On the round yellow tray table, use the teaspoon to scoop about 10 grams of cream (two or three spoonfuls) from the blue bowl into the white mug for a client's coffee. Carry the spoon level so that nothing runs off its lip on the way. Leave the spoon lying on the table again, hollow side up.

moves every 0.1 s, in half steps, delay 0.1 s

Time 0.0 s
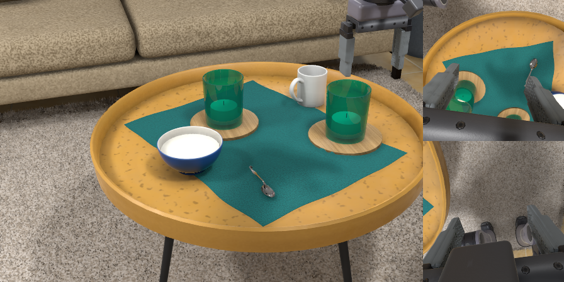C531 R661628561500600501597500524094e733562551 L573613492500600499403500476094e561544423

hold
R500506500 L500504500
R500518500e500518500 L500518500e500518500
R500534500e500536500 L500536500e500536500
R500548500e500548500 L500550500e500548500
R500556500e500550500 L500556500e499548501
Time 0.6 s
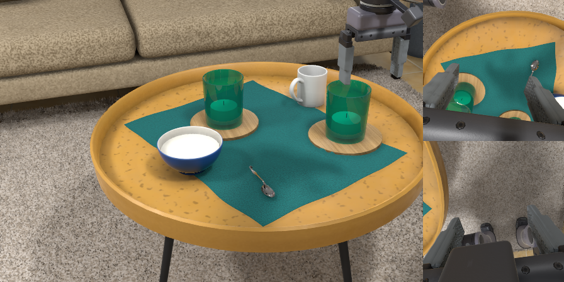C531 R661632561500600501597500524094e732566551 L573617492500600499403500476094e561547423

R500554500e500548500 L500552500e499546501
R500546500e500544500 L500544500e500544500
R500540500e500542500 L500540500e500542500
R500538500e500540500 L500538500e500540500
R500528500e500534500 L500530500e501536499
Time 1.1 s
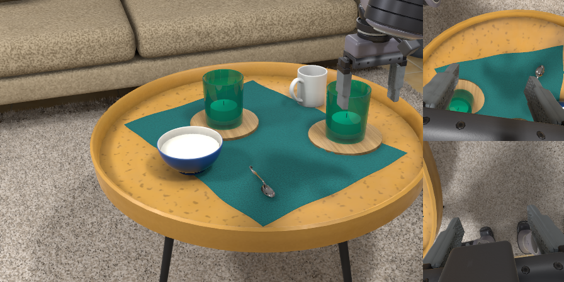C531 R661646561500600501597500524094e732578551 L573631492500600499403500476094e561559423

R500514500e500520500 Le503524497
hold
hold
hold
hold
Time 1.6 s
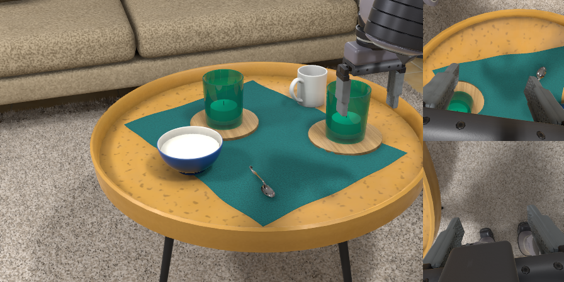C531 R661648561500600501597500524094e732583551 L573633492500600499403500476094e561564423

L494506502500500500460
L484512506497500500460
L468520512496500501460
L452528518494500500500
L438536523493498501460
